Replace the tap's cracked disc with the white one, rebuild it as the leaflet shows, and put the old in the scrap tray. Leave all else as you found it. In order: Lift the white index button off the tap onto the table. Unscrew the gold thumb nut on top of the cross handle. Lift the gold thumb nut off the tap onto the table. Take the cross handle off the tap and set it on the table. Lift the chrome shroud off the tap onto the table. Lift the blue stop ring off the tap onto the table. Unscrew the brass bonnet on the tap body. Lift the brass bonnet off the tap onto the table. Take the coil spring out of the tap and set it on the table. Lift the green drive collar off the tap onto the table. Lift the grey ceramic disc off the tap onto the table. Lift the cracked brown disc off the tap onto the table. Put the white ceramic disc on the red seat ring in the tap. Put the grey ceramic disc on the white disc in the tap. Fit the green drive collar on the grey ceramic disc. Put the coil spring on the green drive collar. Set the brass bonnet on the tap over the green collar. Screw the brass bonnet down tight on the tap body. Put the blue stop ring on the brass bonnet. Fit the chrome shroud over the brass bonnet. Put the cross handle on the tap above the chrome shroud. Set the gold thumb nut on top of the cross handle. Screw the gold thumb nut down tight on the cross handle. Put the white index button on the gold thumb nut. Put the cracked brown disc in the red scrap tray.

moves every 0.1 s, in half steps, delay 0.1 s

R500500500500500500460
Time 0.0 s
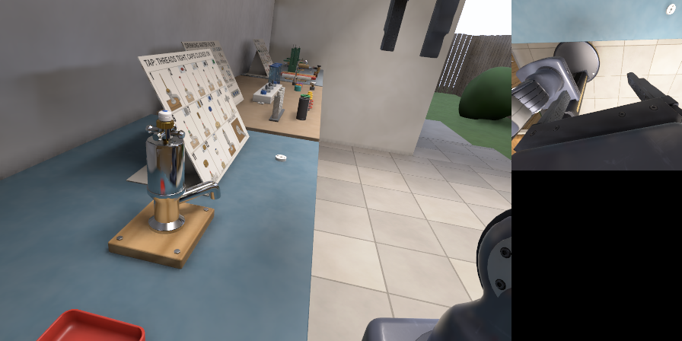C525 R556501371500600500493500600110e574446290

R481502498500502500460
R454506494498502499460
R425512489500506497460
R404514486500516500460
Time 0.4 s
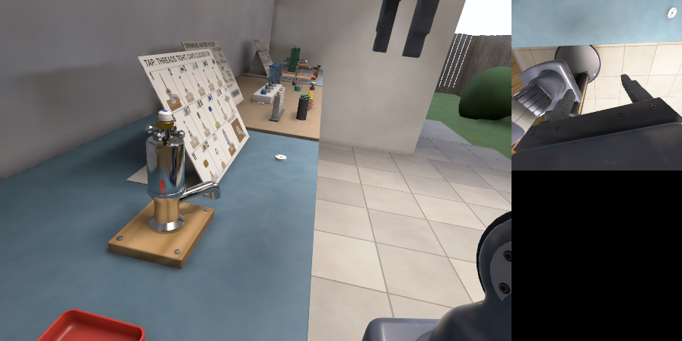C525 R547503370501600500496500600080e574446292

R396516484500522500460
R391516483500524500500
R393516484500526503500
R394518485500528503500
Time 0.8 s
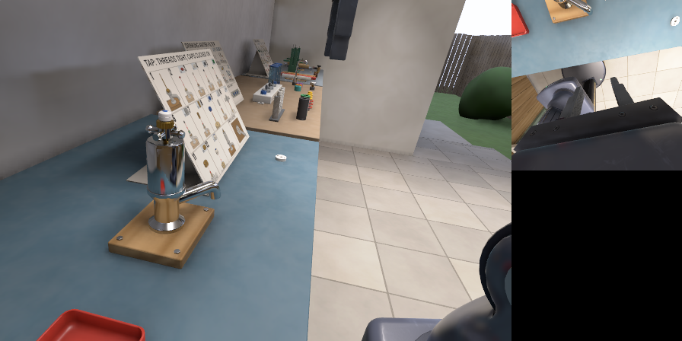C525 R524506366501600500514500599044e572446299

R392518486500528503500
R390518485499526502500
R391516483499528502500
R391516483502528501500
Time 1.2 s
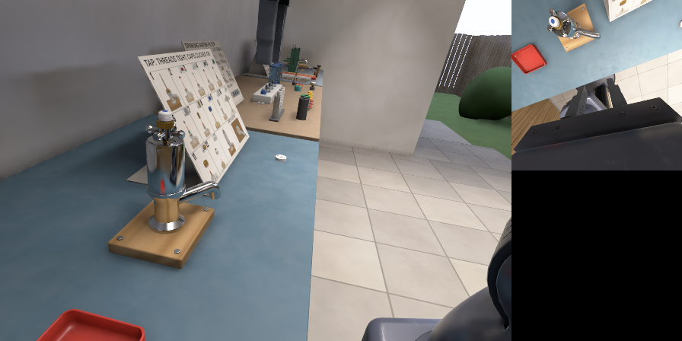C525 R501510363501600500534500594040e562447308

R390518485502526501500
R392518486500522503500
R402516486500518503500
R420512488
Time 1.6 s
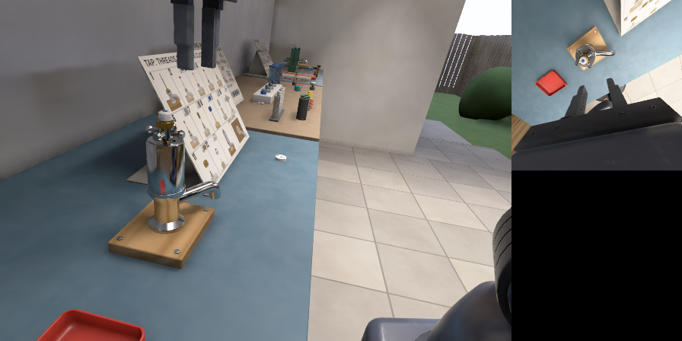C525 R480513359501600500548499588040e551449313

R448508492499504502500
hold
hold
R502498501
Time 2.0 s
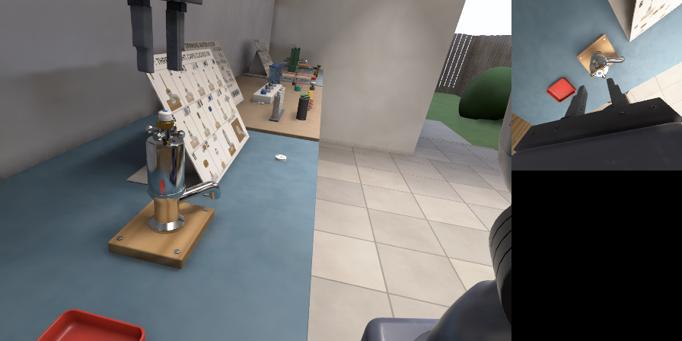C525 R471514358500600500551500586040e543452316

hold
R500506503500500500494
R501526508
R503548512502502501500
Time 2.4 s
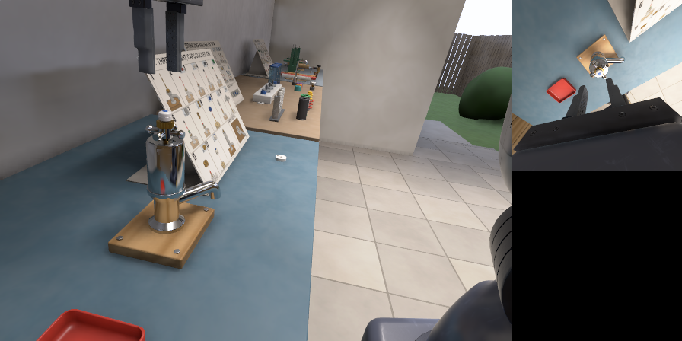C525 R471515358500600500551500586034e543452316

R503562510
R502562504500502500500
R502550501
R502530501
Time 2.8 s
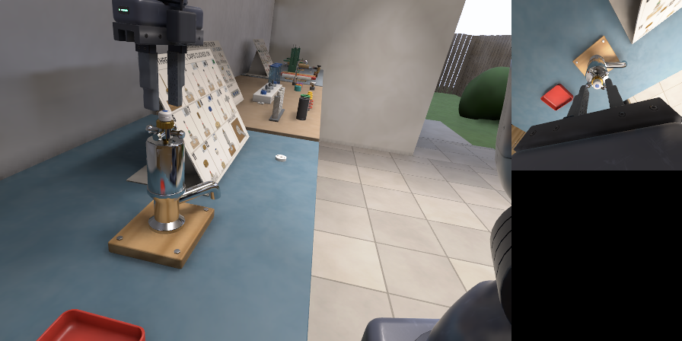C525 R471528360500600500552500586034e541453318

R502514501
hold
hold
R501498498500500500466
hold
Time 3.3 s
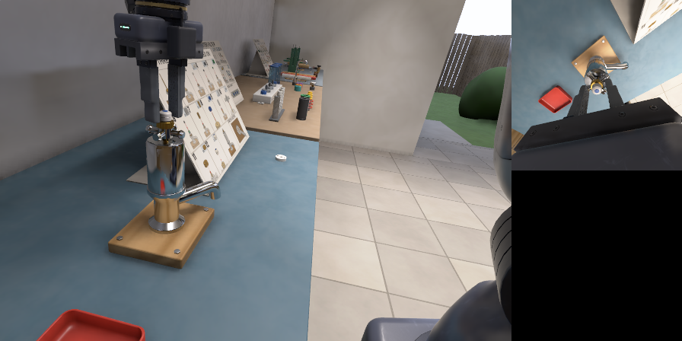C525 R471531360500600500552500586034e541453318

hold
hold
hold
hold
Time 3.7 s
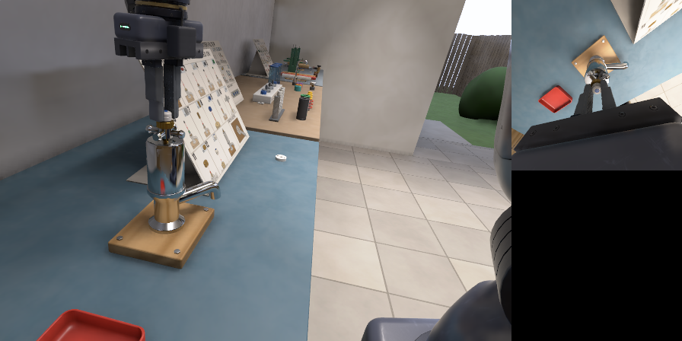C525 R471531360500600500552500586017e541453318

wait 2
R502486501
R500472497
R500460480
R501458457500496500500
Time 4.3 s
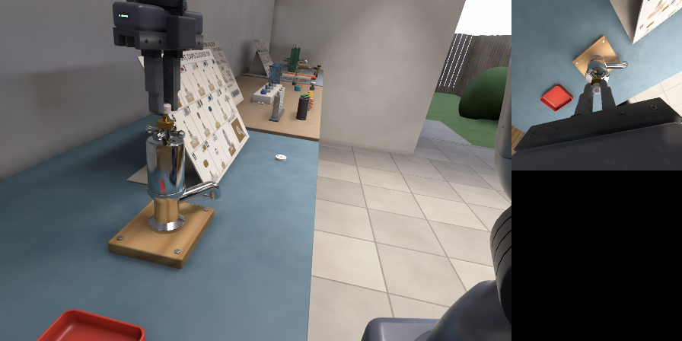C525 R471526359500600500552500585017e542452317

R500480429500488500500
R499512410500482500500
R499548410500480500500
R501572427500478500500
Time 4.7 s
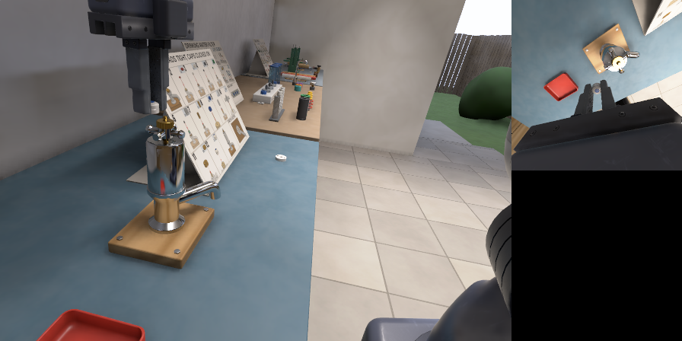C525 R471528342500600501542499591017e546450310

R501590447499476502500
R500600462499478502500
R501602473498478499500
R502602481500478500500
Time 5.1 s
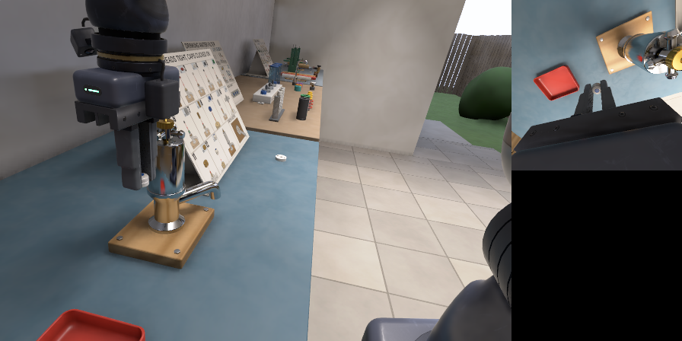C525 R471547333500600500528499596017e543451309

R503606487499478502500
R502606491499480502500
R501600496500488500500
R501588498500494500500
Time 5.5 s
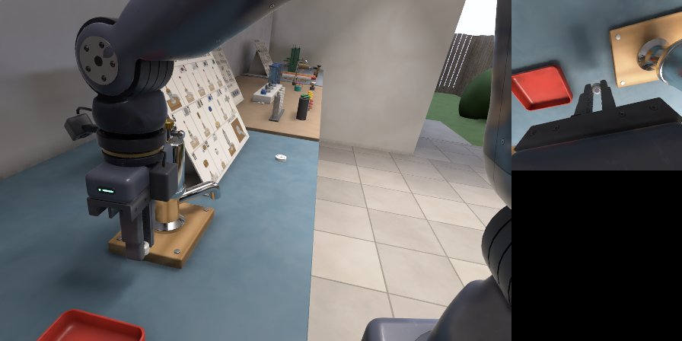C525 R471572330500600500512500599017e529457312

R503562500
R502534501
R502512501
hold
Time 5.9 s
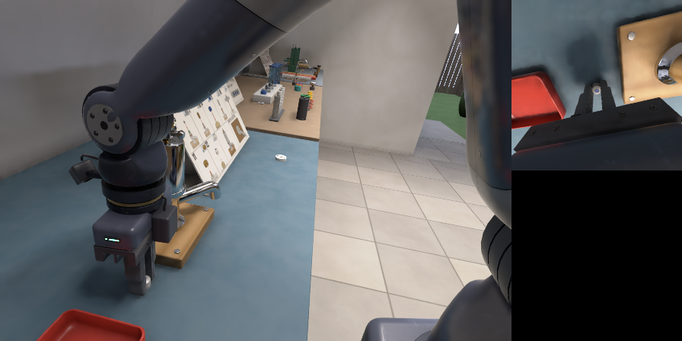C525 R471581330500600500511500599017e524460314

hold
R503502500500500500513
hold
hold
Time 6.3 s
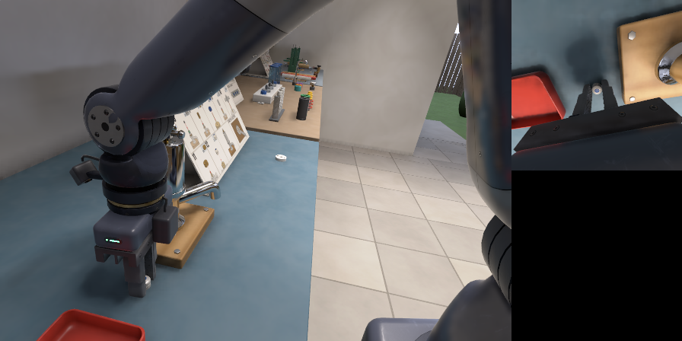C525 R471582330500600500511500599025e524460314

hold
R500486500
R500462500
R499434502502504501511
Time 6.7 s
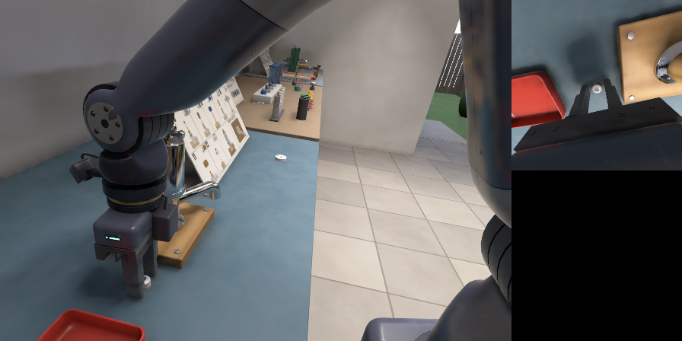C525 R471580330500600500511500599030e525460314

R500414503500508500500
R501402506500512500500
R501402508500516500500
R500402513500520500500
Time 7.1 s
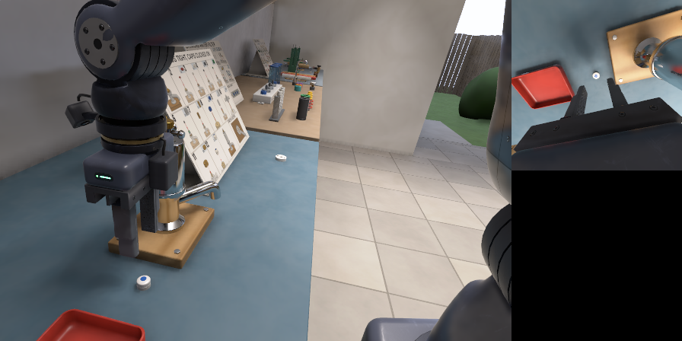C525 R471558331500600500520500598041e537453310

R500404516500520500500
R500404523500520500500
R501406531500520500500
R503412545500522500500
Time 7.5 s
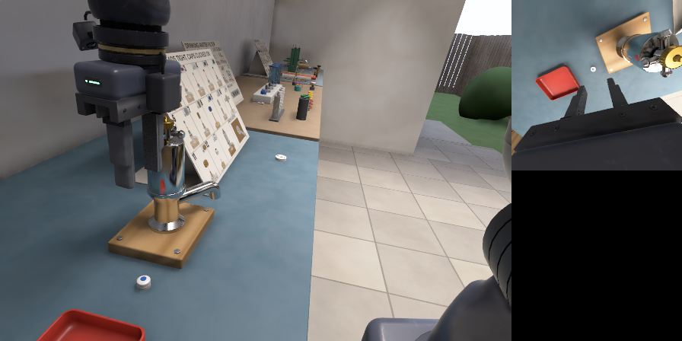C525 R471537336499600500535500594041e545450309

R503424558498522499500
R501444572498520499500
R500468587501518498500
R501498582501514498500
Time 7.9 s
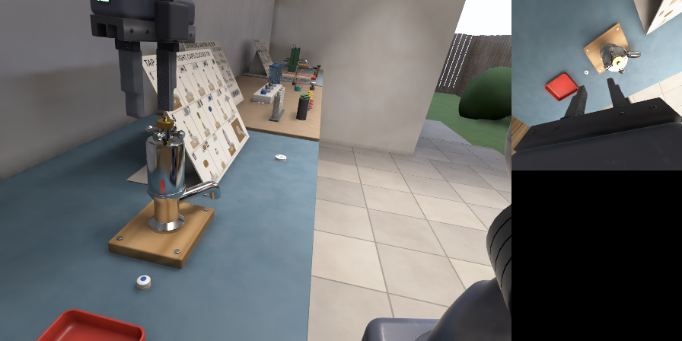C525 R471524351500600500549500587041e544451314

R503530561500508500500
R502544537
R502544514
R502532501
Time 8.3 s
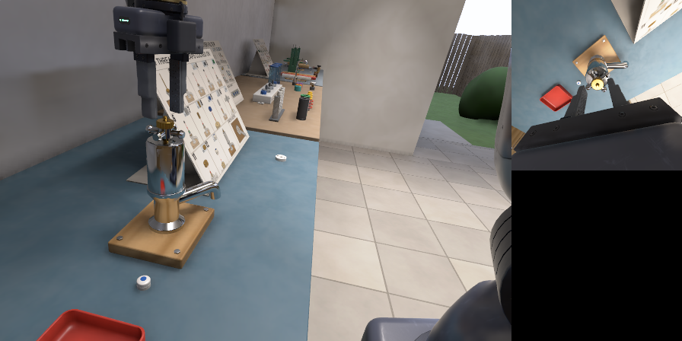C525 R471532360500600500552500586041e540453319

hold
hold
hold
R500500500500502500460
hold
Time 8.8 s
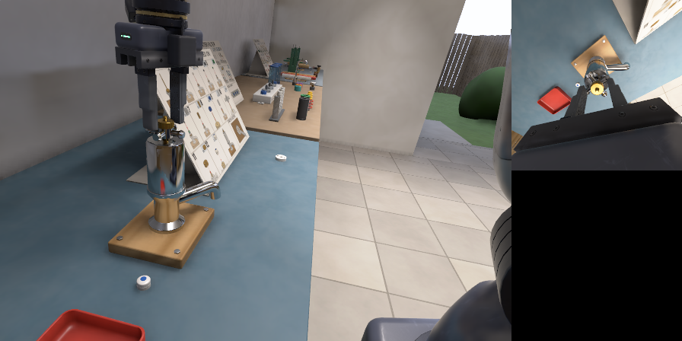C525 R471534360500600500552500586041e540453319

hold
hold
hold
hold
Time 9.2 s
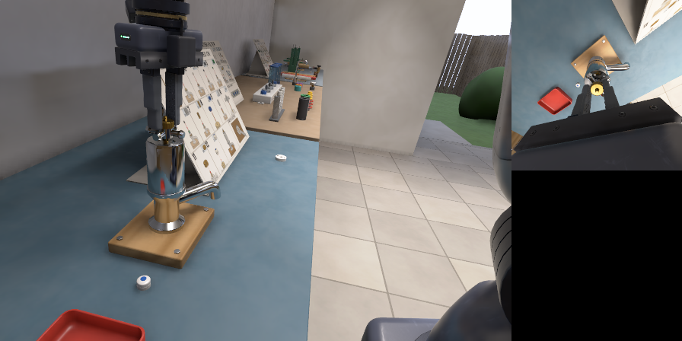C525 R471534360500600500552500585023e540453319

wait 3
R501498498500458500500
R501498498500418500500
R503498500500406500500
R503498500500406500500
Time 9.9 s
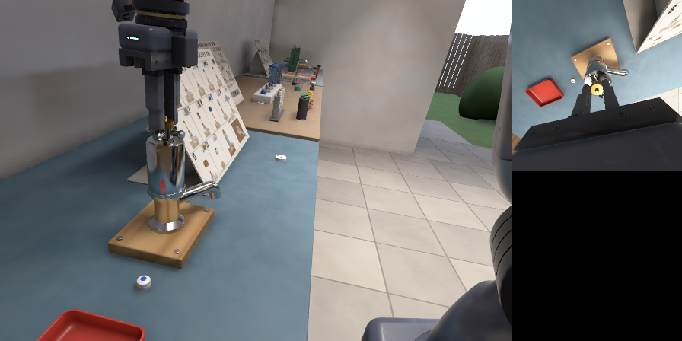C525 R471534360500600500515500599023e540453319

R502498501500404500500
R502498501500402500500
R502498501500402500500
R500498503500404500500
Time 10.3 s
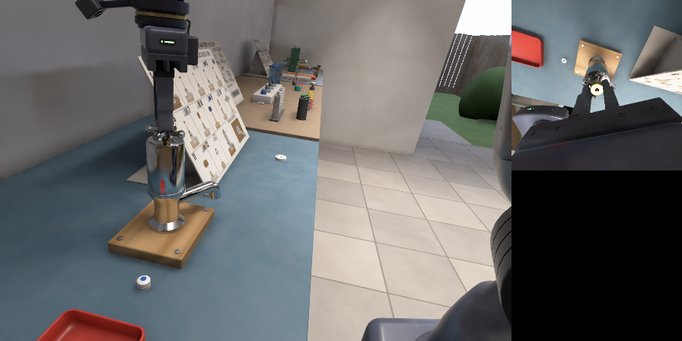C525 R471534360500600500446500584023e540453318

R500498503500404500500
R500498503500402500500
R499498504500402500500
R499498504500404500500
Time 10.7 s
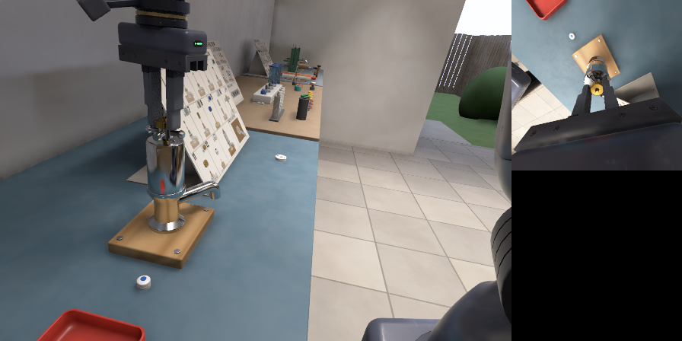C525 R471534360500600500406500535023e540453318

R499498504500404500500
R499498504502404501500
R498498506502402501500
R496498505502408501500
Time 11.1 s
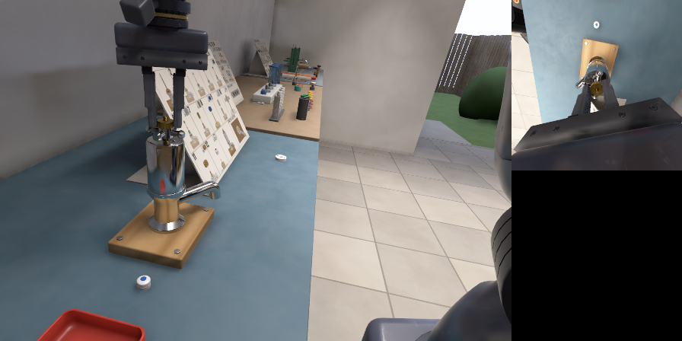C525 R472534360500600500407500464023e540453318

R496498505502442501500
hold
hold
hold
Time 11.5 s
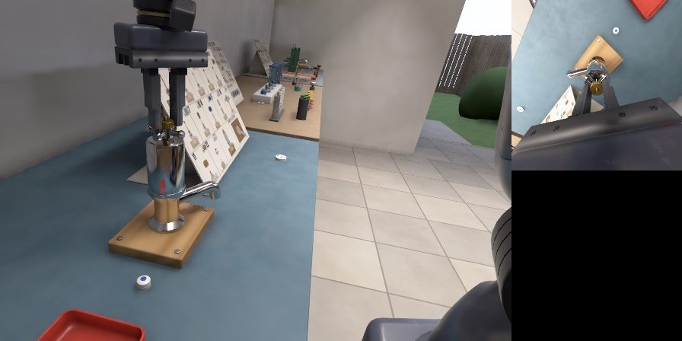C525 R472534360500600500431500428023e540453318

R495498503502500501510
R495498503502500501509
hold
R502500501500502500500
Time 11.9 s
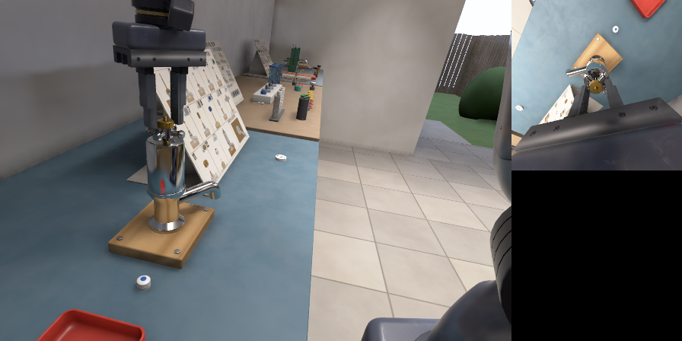C525 R471534360500600501431500428032e540453319

R503500500500526500500
R503500500500568500500
R500500500500598500500
R500498500500606500500
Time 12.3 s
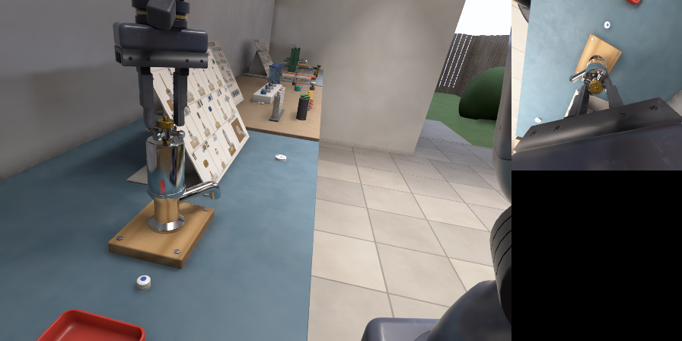C525 R471534360500600500411500454032e540453319

R501498498502608501500
R503498500502608501500
R502500501500608500500
R500500500500608500500
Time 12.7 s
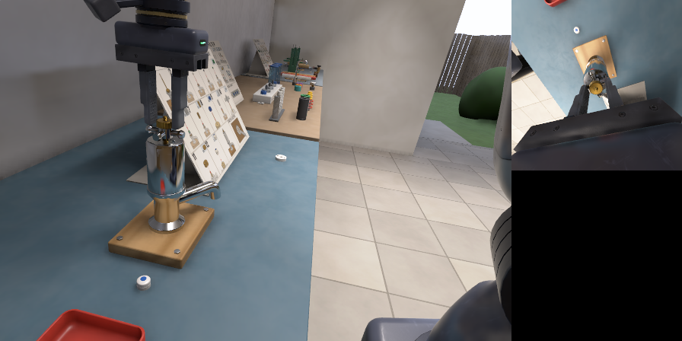C525 R471534360500600500406500534032e540453318

R501500498500608500500
R501498498500606500500
R502498501500608500500
R500500500502610501500
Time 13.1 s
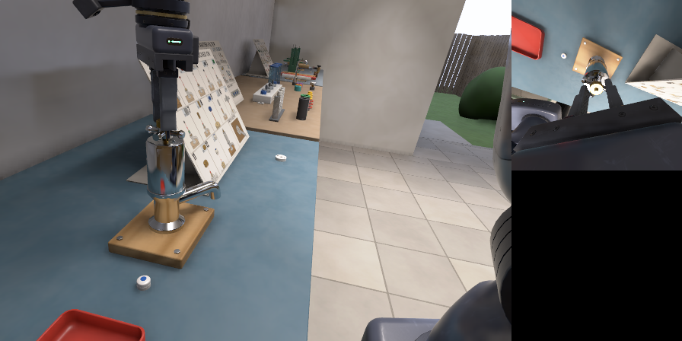C525 R471534360500600500470500595032e540453319

R501500498502608501500
R501498498500608500500
R502498501500608500500
R502500501500608500500
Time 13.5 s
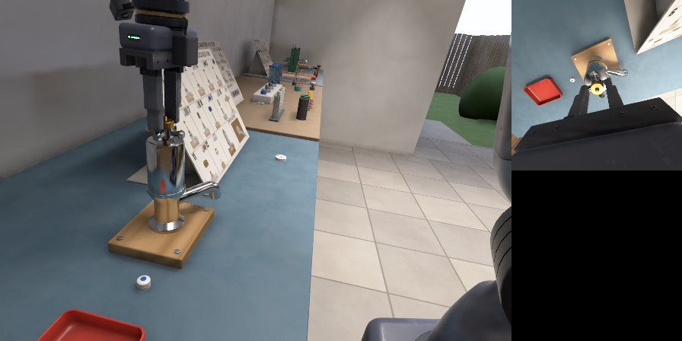C525 R471534360500600500539500592032e540453318

R501500498500610500500
R501500498500608500500
R500498500502608501500
R502498501502606501500
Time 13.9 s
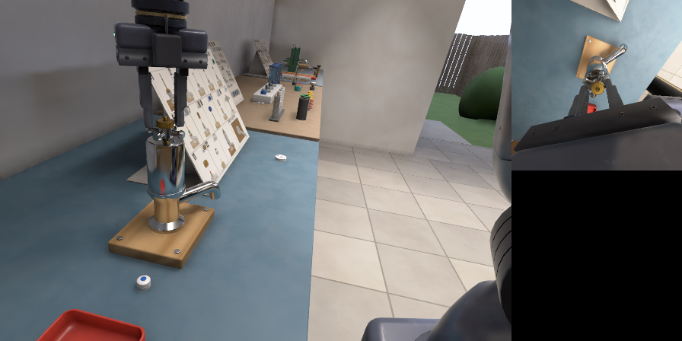C525 R471534360500600500597500524032e540453319

R503500500502608501500
R501500498500606500500
R500498500499608502500
R500498500502608501500
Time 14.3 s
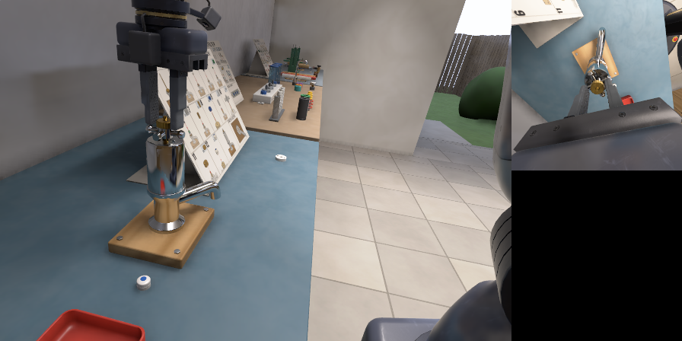C525 R471534360500600500584500446032e540453319

R503500500502608501500
R501500498500606500500
R502498501500610500500
R500500500500610500500
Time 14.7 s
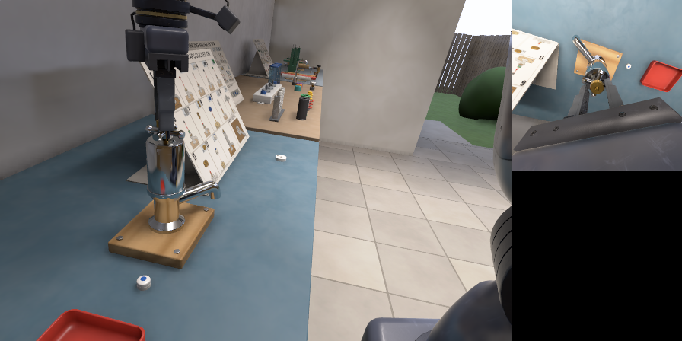C525 R471534360500600500529500404032e540453319

R500500500500584500500
R500498500500540500500
R503498500
hold
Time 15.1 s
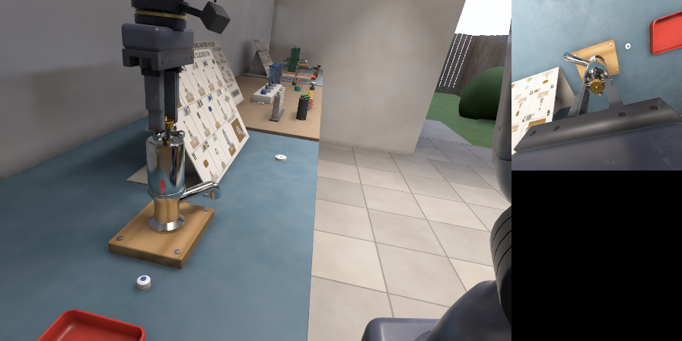C525 R471534360500600500480500402032e540454319

R500500500502500501468
R500500500
R501498498500500500500
hold
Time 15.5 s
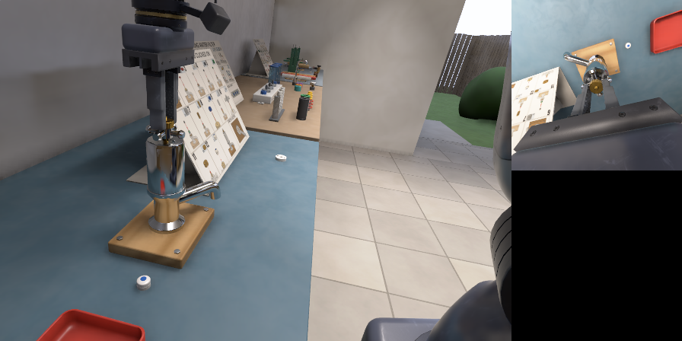C525 R471534360500600500480500402023e540453319

hold
hold
R503498500500476500500
R503498500500432500500
R503498500498402499500
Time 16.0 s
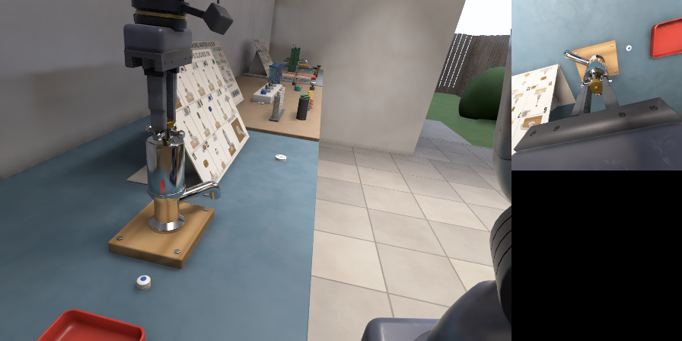C525 R471534360500600500494500400023e540453318

R502498501498392499500
R503498502500392500500
R503498502500394500500
R502498504500390500500
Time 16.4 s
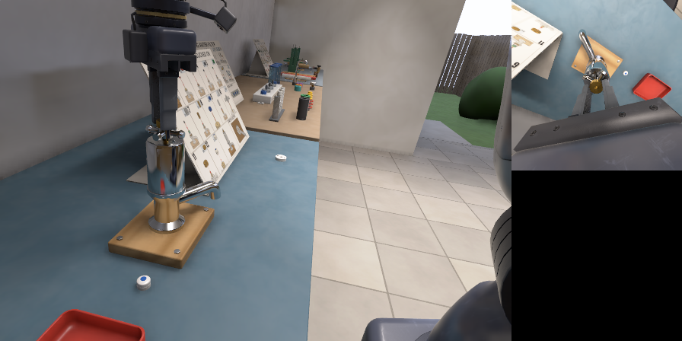C525 R471534360500600500574500433023e540453318

R502498504500390500500
R499498504500392500500
R499498504500392500500
R499498504500392500500
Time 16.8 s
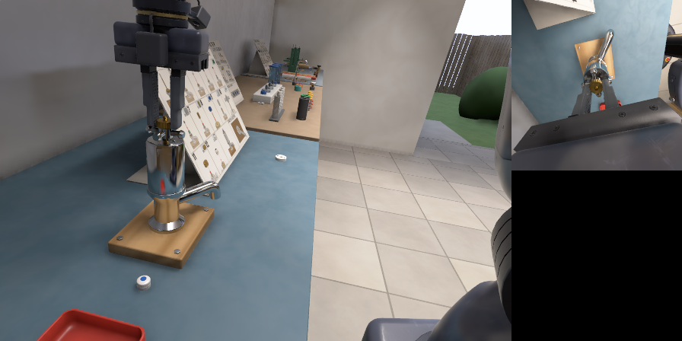C525 R471534360500600500600500499023e541453318

R498498506500392500500
R498498506500390500500
R496498505502392501500
R496498505502390501500
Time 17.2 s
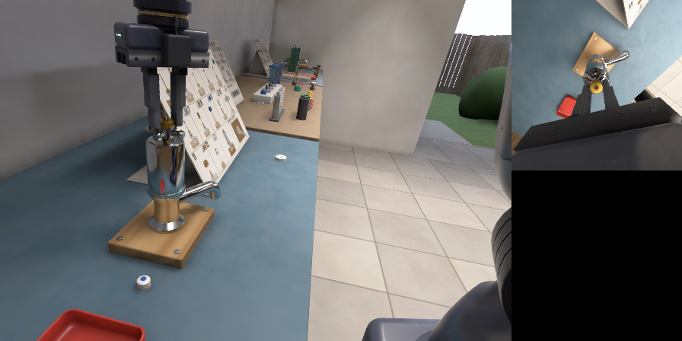C525 R472534360501600500562500578023e540453319

R495498503502390501500
R495498503500392503500
R493498502500390503500
R493498502499392502500
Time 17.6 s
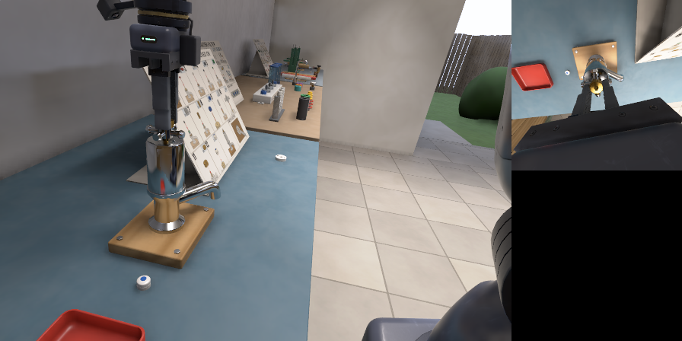C525 R472534360501600500495500600023e540453319

R494498501499392502500
R494498501499392502500
R496498499499392502500
R496498499499392502500
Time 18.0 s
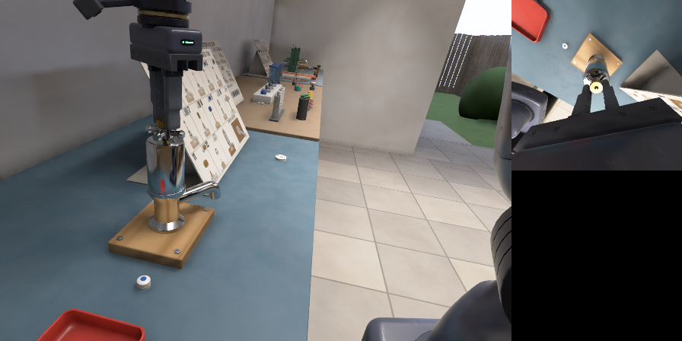C525 R472534361501600501424500565023e540453319

R496498499499392502500
R497498498499390502500
R497498498497392500500
R498498496498392499500
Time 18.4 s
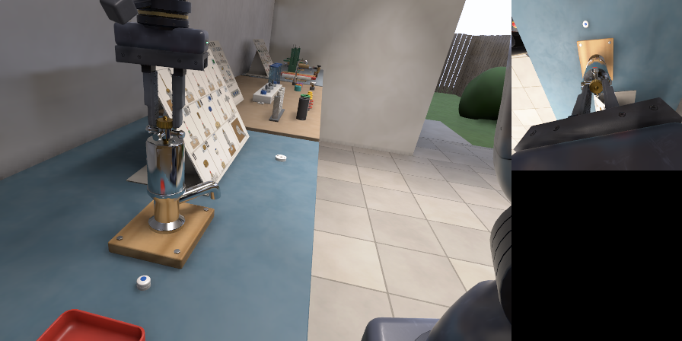C525 R471534361500600501401500489023e540453318

R500498497500392500500
R500498497500414500500
R500498497500458500500
hold
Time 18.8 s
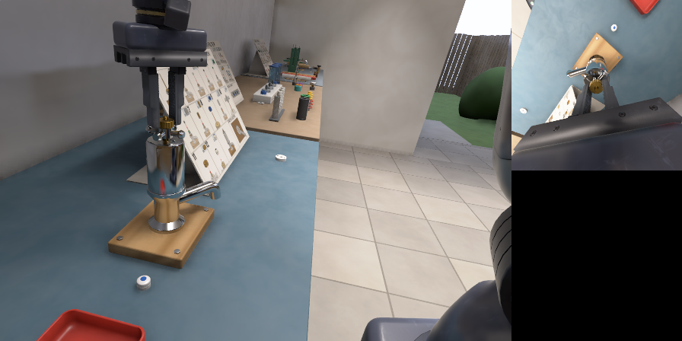C525 R471534360500600501430500428023e540453318

hold
R501498498500500500510
R501498498500500500509
hold
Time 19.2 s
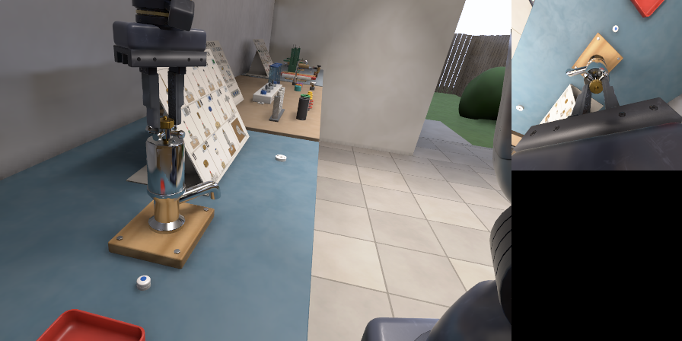C525 R471533360500600501431500428033e540453318

hold
R500500500500508500500
R500500500500546500500
R501500498500586500500
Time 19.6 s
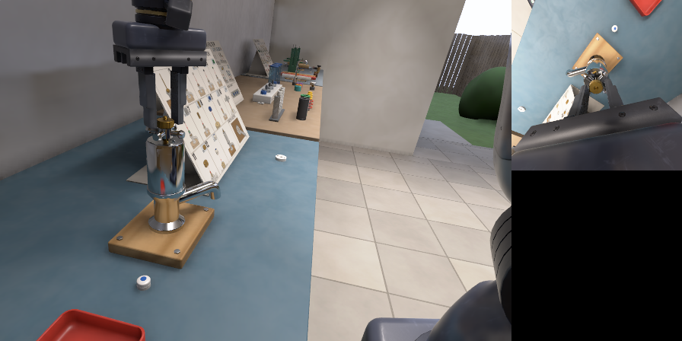C525 R471534360500600500426500433032e540453318

R503498500500604500500
R502498501500606500500
R500500500500608500500
R501500498502606501500
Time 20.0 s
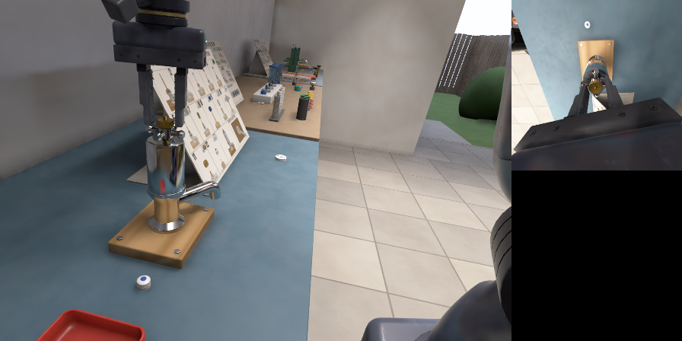C525 R471534360500600500401500514032e540453319

R501498498502608501500
R502498501500608500500
R502500501500608500500
R500500500500610500500
